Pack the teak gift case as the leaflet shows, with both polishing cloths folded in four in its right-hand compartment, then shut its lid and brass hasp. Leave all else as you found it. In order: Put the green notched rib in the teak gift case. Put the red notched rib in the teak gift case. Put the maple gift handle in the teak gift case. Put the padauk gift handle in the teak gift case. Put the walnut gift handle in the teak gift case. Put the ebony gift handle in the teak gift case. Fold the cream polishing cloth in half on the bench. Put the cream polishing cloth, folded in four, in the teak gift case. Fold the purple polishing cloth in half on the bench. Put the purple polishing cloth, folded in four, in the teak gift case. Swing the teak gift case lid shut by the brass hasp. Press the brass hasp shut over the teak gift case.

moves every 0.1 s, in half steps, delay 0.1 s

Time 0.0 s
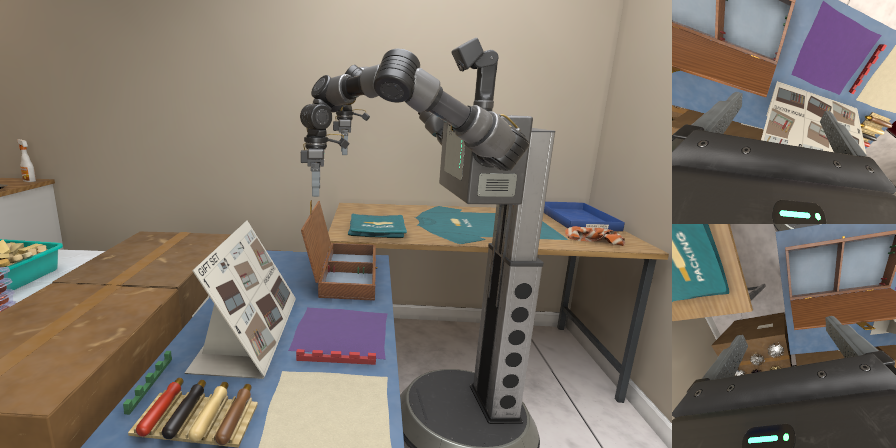C516 R506552688500600500502500400110e552474731 L484568572500600500502500400110e536487540

hold
E510510
E533535
E561563
E577580
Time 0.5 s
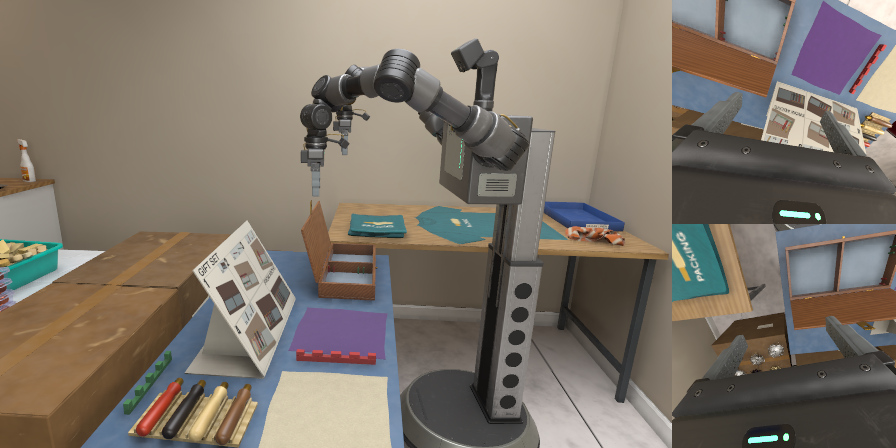C516 R506552688500600500502500400110e552474731 L484568572500600500502500400110e536487540

E572574
E547549
hold
hold
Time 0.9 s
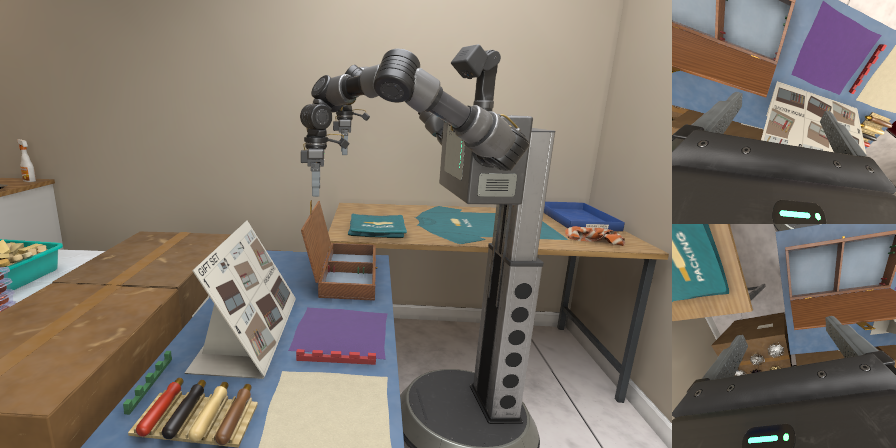C516 R506552688500600500502500400110e552474731 L484568572500600500502500400110e536487540

hold
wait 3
R500498500 L500498500
R500490500e500490500 L500490500e500490500
R500474500e500474500 L500474500e500474500
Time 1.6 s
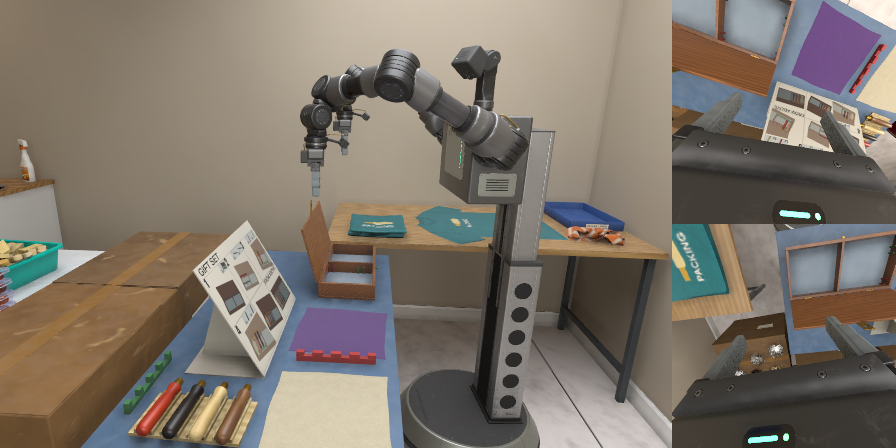C516 R506552688500600500502500400110e552474731 L484568572500600500502500400110e536487540

R502460501e500460500 L502458501e500460500
R503448499e503454499 L503448499e502452501
R503446499e503452497 L503446499e502452501
R500450500e503454499 L500452500e501454503
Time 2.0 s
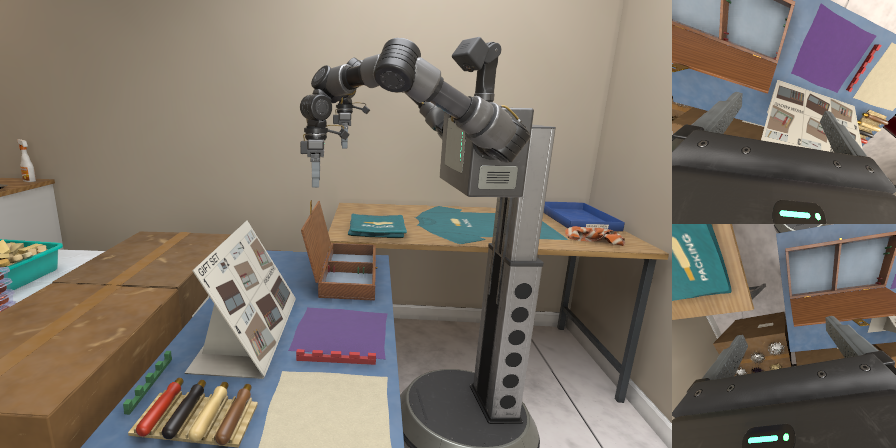C516 R506544688500600500502500400110e552466731 L484560572500600500502500400110e537479540

R500458500e500458500 L500460500e499458502
R500462500e499462502 L500462500e498462499
R500460500e500460500 L499458502e500460500
R500460500e500460500 L500460500e500460500
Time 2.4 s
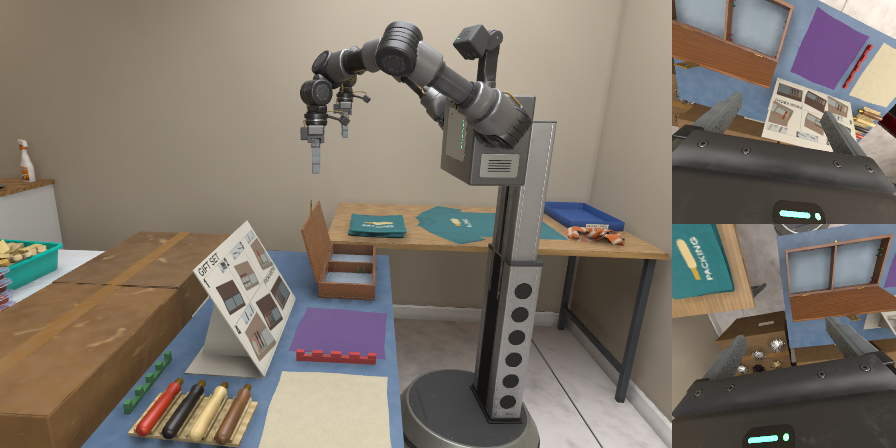C516 R506534688500600500502500400110e552457730 L484551572500600500502500400110e537470540

R500468500e497464501 L501470498e496464499
Re495478502 L501486498e497478497
L500496500e499492497
hold
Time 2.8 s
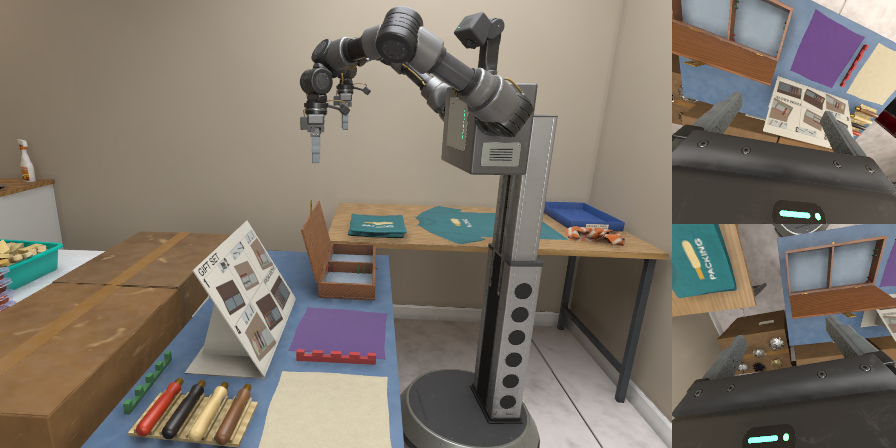C516 R506528688500600500502500400110e552450731 L484545572500600500502500400110e536463540

hold
hold
R491504496497496501500
R476512491494492500500
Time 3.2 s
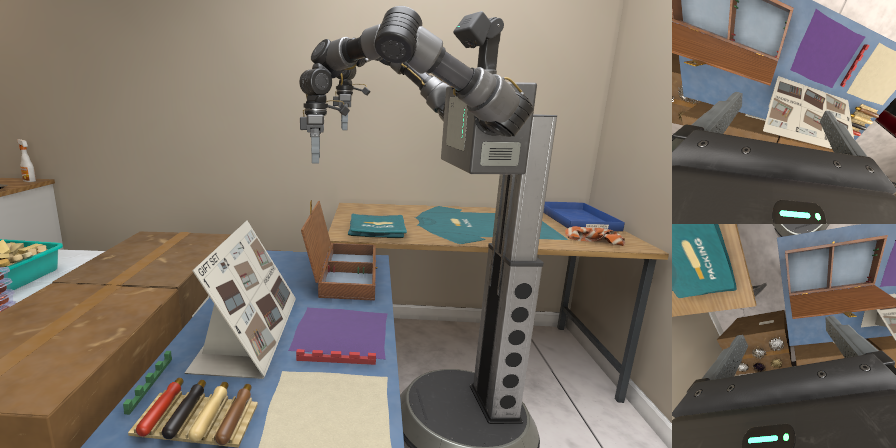C516 R506529688500600500502500400110e552450731 L484545572500600500502500400110e536463540

R460522487490486498500 L500500500
R446530483487484499500
R433538478484482498500
R425544473480478496500
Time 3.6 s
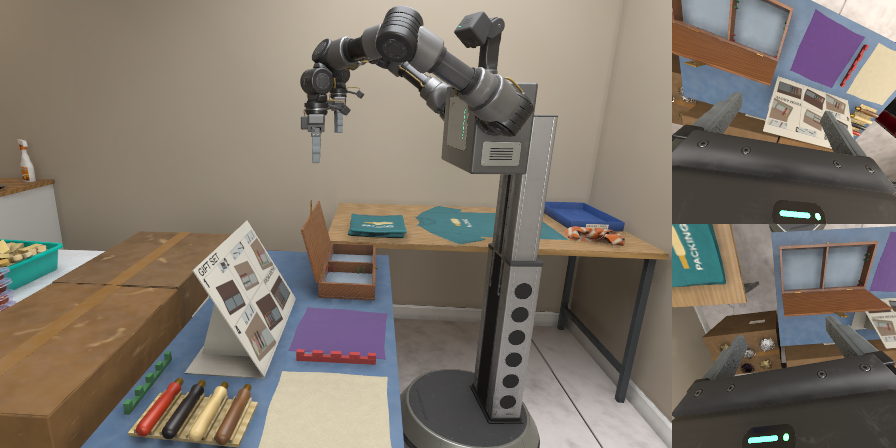C516 R499533686501600493511493401110e547454729 L484545572500600500502500400110e536463540

R419546471476480495500
R418546468476482495500e448550452
R419542464474486494500e450552442
R421538461474488494500
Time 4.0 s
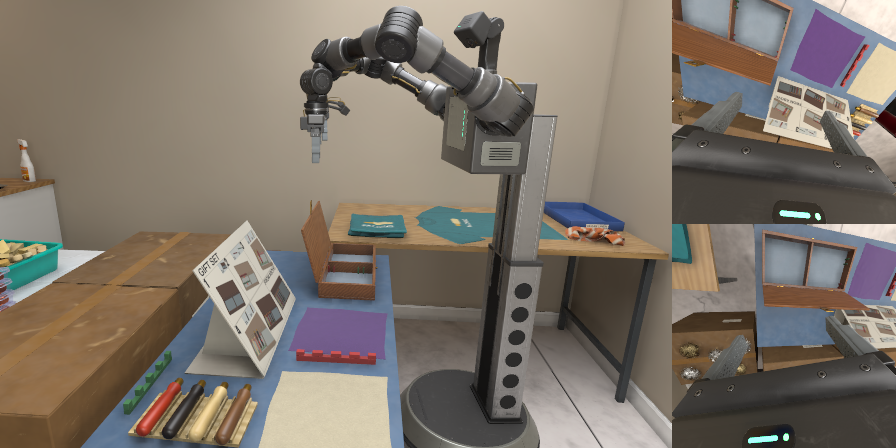C516 R482542680507597478524477406110e536464721 L484545572500600500502500400110e536463540

R432532460476492495500
R442526462477494498500
R459518473482496497500
R472512483487498499500
